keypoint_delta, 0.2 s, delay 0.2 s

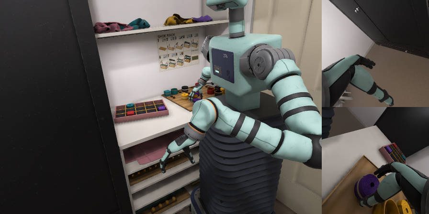R 214 543 1337, 0 100 0, -93 0 -36, 68, tips 13 -1 105, 18 80 106, 3 80 105. L 18 427 508, 0 100 0, 97 0 24, 81, tips 13 10 103, 18 -89 104, 3 -90 105. Base. Camera 590, -4 40 92, 100 9 0

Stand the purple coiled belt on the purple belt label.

R501501500472500490527501511t500506500i500494500m501492500 L500500500500500500500500500 B500500500
